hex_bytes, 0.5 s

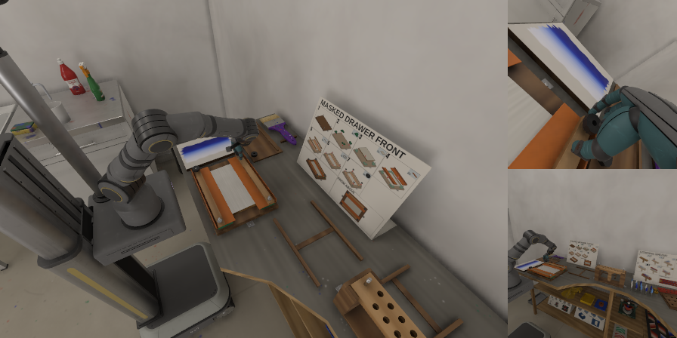R -99 638 730, 0 100 0, -43 0 90, 26, tips 12 14 104, 15 69 106, 6 37 62. Base. Camera 703, -4 71 71, 100 5 0

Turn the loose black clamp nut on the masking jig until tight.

88B6E4808800800800B468008008007EA7DB7FE8008008007FE804801
